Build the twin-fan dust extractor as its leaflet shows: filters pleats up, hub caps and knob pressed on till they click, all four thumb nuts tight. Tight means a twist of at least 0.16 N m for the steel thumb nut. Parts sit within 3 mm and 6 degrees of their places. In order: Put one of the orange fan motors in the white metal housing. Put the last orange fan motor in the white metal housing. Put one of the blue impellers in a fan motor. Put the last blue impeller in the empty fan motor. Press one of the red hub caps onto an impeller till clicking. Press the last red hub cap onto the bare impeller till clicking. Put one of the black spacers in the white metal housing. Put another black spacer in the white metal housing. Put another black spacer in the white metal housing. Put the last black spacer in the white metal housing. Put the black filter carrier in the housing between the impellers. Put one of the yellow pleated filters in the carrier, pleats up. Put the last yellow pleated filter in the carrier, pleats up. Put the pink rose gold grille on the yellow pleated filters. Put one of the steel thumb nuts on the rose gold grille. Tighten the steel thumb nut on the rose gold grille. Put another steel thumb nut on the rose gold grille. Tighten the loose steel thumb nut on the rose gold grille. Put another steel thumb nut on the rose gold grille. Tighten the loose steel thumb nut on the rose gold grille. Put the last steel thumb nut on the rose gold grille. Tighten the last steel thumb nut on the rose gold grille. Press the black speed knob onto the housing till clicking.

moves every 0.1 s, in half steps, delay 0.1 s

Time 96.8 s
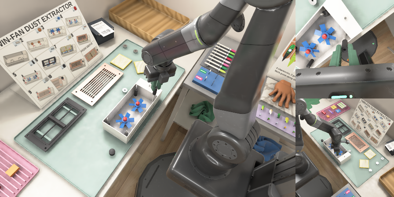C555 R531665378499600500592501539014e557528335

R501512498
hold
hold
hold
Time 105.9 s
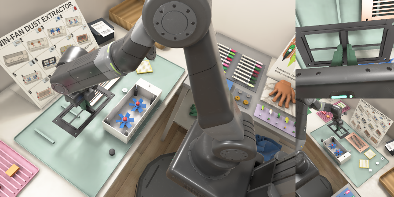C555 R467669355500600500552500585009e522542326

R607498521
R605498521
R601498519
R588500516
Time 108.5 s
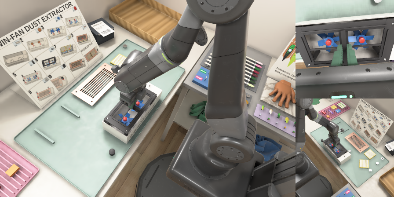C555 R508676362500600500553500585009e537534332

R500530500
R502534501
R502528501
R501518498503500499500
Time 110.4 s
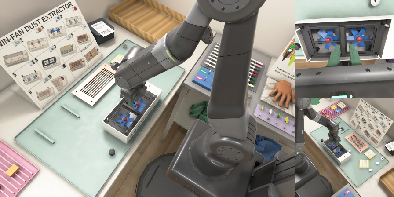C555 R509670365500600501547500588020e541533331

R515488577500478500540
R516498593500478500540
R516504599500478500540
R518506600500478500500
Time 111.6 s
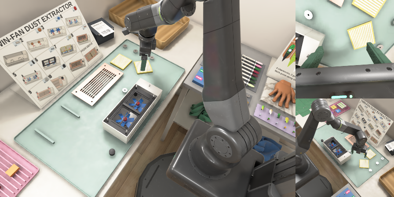C555 R519671424500600499498501600100e543544364

R512540551503478499500
R508538543502478501500
R506528532502478501500
R505518523500480500500
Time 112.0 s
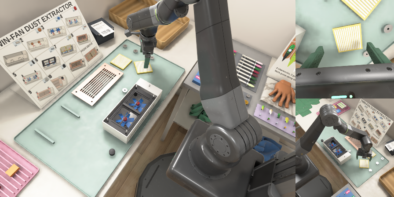C555 R521680435500600500481500598100e541552374

R503508510500488500500
R501502503
hold
hold
hold
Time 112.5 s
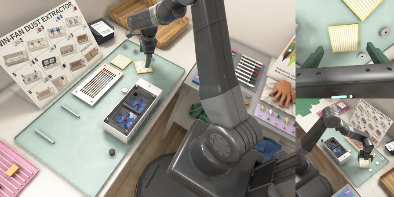C555 R521682437500600500474500597100e541555377

hold
R499496496
hold
R499498496
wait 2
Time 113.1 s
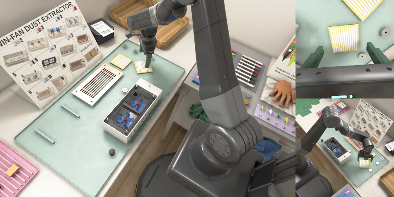C555 R521682437500600500474500597100e541555377

R501516498
R501536498
R501550498
R501552498
R501542496
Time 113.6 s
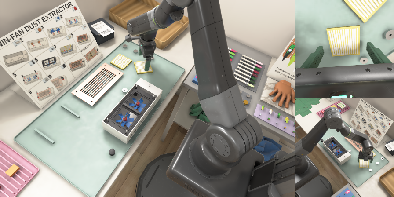C555 R521689437500600500474500597100e539559380

R501528498
R501512498
R501502498
hold
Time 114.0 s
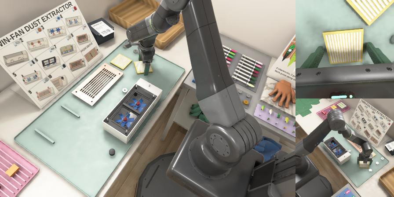C555 R521696437500600500474500597100e537563383

R501498498500500500468
hold
hold
hold
hold
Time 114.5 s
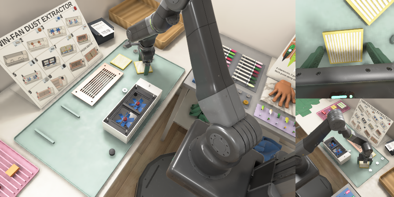C555 R521696437500600500474500597099e537563383

hold
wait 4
R501480498
R499460496502498501500
R499442480502490501500
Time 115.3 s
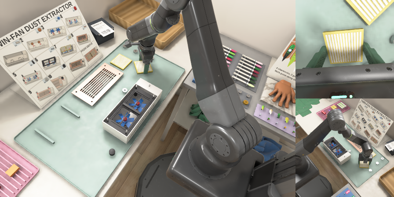C555 R521694437500600500474500597083e537562383

R498434465500482500500
R496428452500480500500
R497428444498480499500
R496434446498478499500
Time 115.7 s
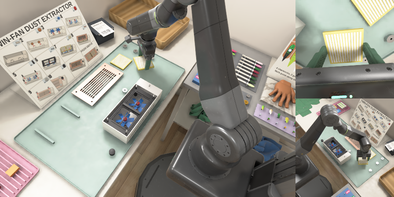C555 R520681431500600501463499593083e541552373

R497444450500478500500
R496468441500478500500
R493488430500478500500
R492498414500478500500
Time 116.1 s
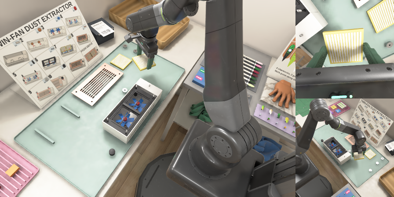C555 R519669419500600501449499586083e544542361

R492498404500478500500
R494498398498478499500
R493498400498478499500
R492500404500480500500
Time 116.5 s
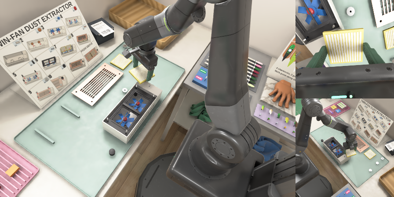C555 R517669399500600500435500576083e544537350

R492500408500480500500
R494502421498478499500
R495504437498478499500
R497504454499478502500
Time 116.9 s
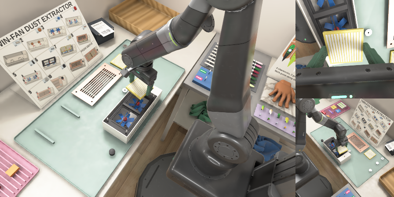C555 R515670380501600501423500564083e544533339

R499504468499480502500
R500502483500488500500
hold
hold
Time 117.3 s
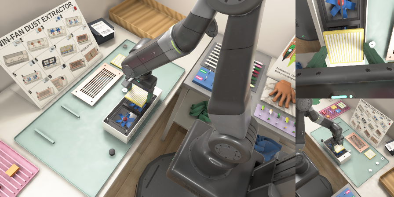C555 R515671372500600501415500553083e544532336

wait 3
R502500501
hold
R502500501
hold
hold
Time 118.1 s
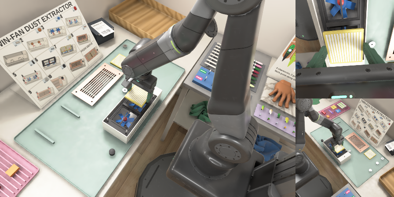C555 R515671373500600501415500553083e544532336

R501514498
R501530498
R500540500
R502540501
R503532499
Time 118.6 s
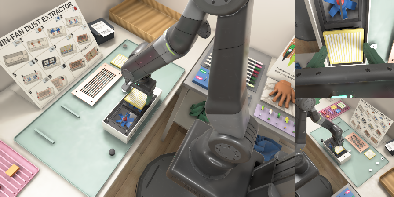C555 R515676373500600501415500553083e539535339

R501522498
R501510498
hold
hold
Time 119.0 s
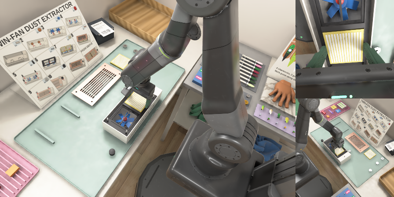C555 R515682373501600500415500553083e534538341

R502500501500500500510
R502500501500500500505
hold
R501500498
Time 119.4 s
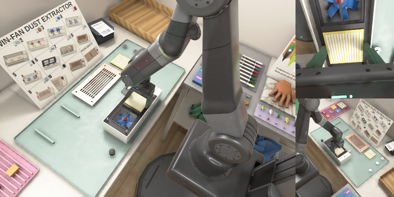C555 R515682373501600500415500553083e534538341

hold
hold
hold
hold
R500480500
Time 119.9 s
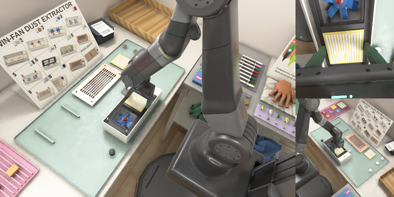C555 R515682373500600500415500553088e534538341

R500460500500500500512
R500444506
R497440516
R488454538
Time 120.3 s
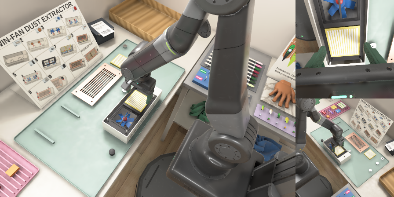C555 R514673374500600501415500553088e540534338

R480476561
R473494582
R469504593
R470508597500498500500
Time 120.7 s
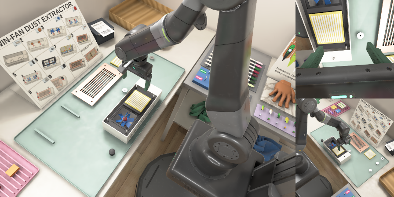C555 R509668388501600500415500553100e542534342

R470508597
R470508597
R468510597
R468518595
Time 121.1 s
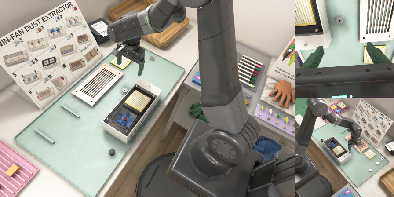C555 R503670410501600500415501553100e536543355

R472528592
R473534588
R473532582501500503500
R477528570
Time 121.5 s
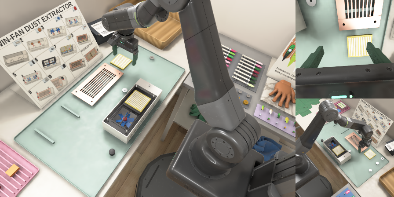C555 R496677430501600500415501553100e530555369

R482522557
R485516541
R491510526
R495504513
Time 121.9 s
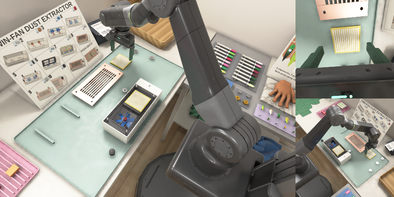C555 R492682442500600500415500553100e527565377

hold
hold
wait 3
R499496496
hold
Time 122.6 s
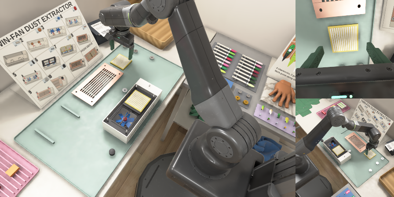C555 R492682443500600500415500553100e526566379

hold
hold
R503518497
R503536497
